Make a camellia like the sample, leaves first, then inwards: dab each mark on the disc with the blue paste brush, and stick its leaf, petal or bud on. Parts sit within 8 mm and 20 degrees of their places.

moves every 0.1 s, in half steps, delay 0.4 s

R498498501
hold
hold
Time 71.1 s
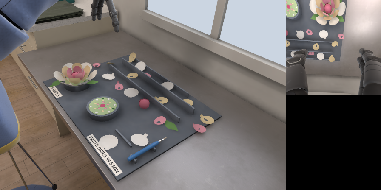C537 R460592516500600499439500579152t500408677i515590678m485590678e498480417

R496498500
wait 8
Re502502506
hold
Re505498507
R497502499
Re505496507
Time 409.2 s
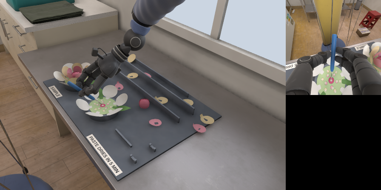C537 R448624425429566478470499595009t500483676i515515679m485514679e519505355

hold
hold
hold
R517490482504498494500
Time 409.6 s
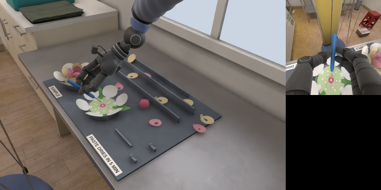C537 R448622425429566478470499595009t500483676i515515679m485514679e519504354

R537486463509494485500
R558490442514492477500
R568502429518490471500
R577510423519488466500
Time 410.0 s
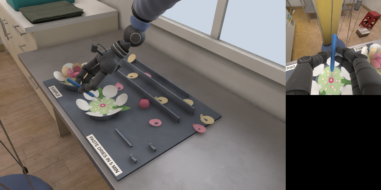C537 R448621425429566478469499595009t500483676i515515679m485514679e519503354

R579514424519488466500
R576516428517488467500
R576520426515486468500
R576522426514486466500
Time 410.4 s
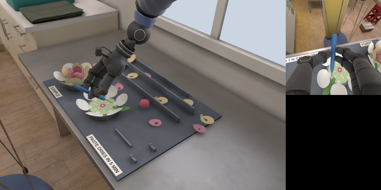C537 R458620417438576481465495594009t500483676i515515679m485514679e518494339

R576526426514486466500
R574530427514486466500
R572534427512486467500
R564534435511488469500
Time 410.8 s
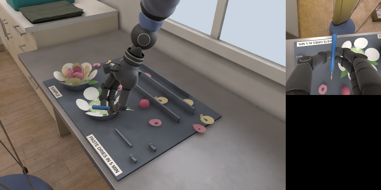C537 R477625399461591488454492588009t500483676i515515679m485514679e512483322

R552534447509490475500
R535532464507494480500
R520528479504496488500
R507518491501498493500
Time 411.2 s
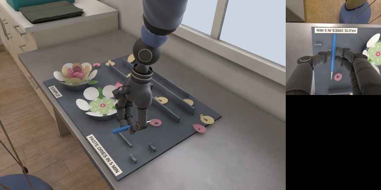C537 R494632384484599494443496582009t500483676i515515679m485514679e506474309

R501508497
R498500501502500499500
hold
hold
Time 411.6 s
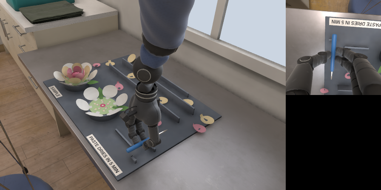C537 R504639376498600499438500579009t500483676i515515679m485514679e504471305

hold
hold
hold
R496498502
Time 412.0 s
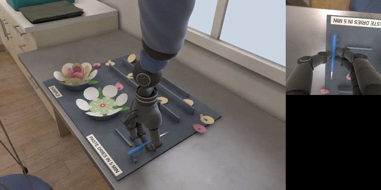C537 R504641375499600499438500579009t500483676i515515679m485514679e504471305

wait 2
R498496501
hold
R498498501
R497510499
R496520500
R496522500
R497518499
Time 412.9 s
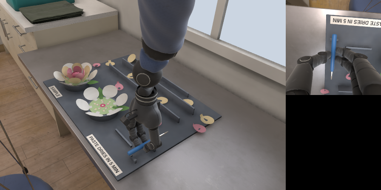C537 R504641375499600499438500579009t500483676i515515679m485514679e504471305

R497512497
R497508499t500507498i500494498m500493498
R497504499t500502499i500498499m500498499
Rt500499500i500501500m500501500
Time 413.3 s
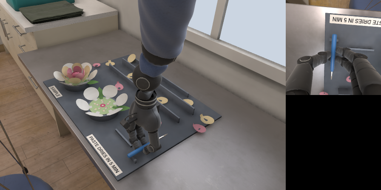C537 R504645376499600499438500579009t500483676i515515679m485514679e505473307

Rt500498500i500502500m500502500
Rt500497500i500503500m500503500
Rt500496500i500504500m500504500
Rt500494500i500507500m500508500
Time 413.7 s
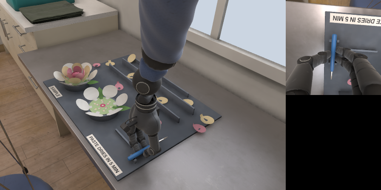C537 R504647375499600499438500579010t500482676i515515679m485514679e506475308

Rt500496500m500506500
Rt500498500
Rm500501499
Rt500497500i500504499m500503499
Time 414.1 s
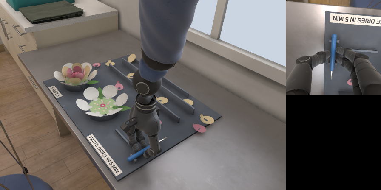C537 R504647375499600499438500579016t500479677i515518679m485518679e506475308

hold
Rm500503500
Ri500501500
hold
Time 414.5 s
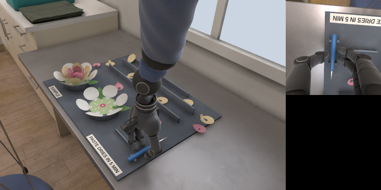C537 R504647375499600499438500579026t500475677i515523679m485523678e506475308

hold
R496488500499500498500
R496476500
R497464499
R501456502500496500500t500499500i500501500m500501500e487482479
R515458511500478500500e489488485
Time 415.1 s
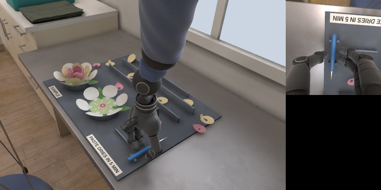C537 R504647375499600499438500579032t500472677i515527678m485526678e506475308

R531466522500456500500t500498500m500502500e498496496
R543476530500438500500i500501500e504504509
R548486532500428500500t500498500i500502500m500502500
R550490533500426500500
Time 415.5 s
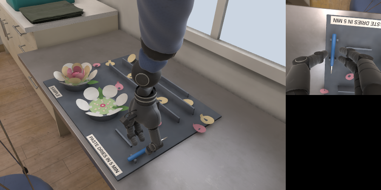C537 R504640376500600499436500577032t500472677i515527678m485527678e504471305

R551490535499426498500
R549492534499426498500m500501500
R549494534499428498500t500498500i500502500m500502500
R549496534499428498500
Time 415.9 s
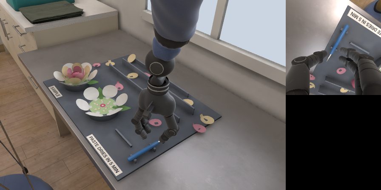C537 R514636382499600500408500540036t500470677i515528678m485528678e504472305

R549496534499428498500t500498500i500502500m500502500
R548498532500428500500
R549498534500428500500t500498500i500502500m500502500
R548498532499428498500
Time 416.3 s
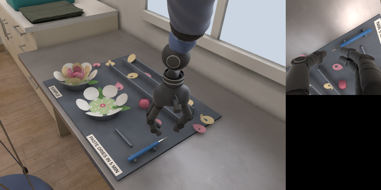C537 R524635389500600500400500494038t500469677i515530678m485530678e507475310

R549498534499430498500e517520536
R548498532499430498500m500501500e518514540
R547498535499430498500t500499500i500501500m500502500e516520539
R547500530499432498500e516520539
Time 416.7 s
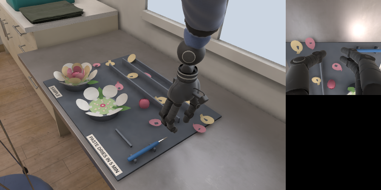C537 R536635397499600500421499439043t500466677i515532678m485532678e510479316

R544502529499432498500t500498500i500502500e513522538
R548500532501430497500e514520540
R545504531499430498500t500498500i500502500m500501500
R546504533499430498500
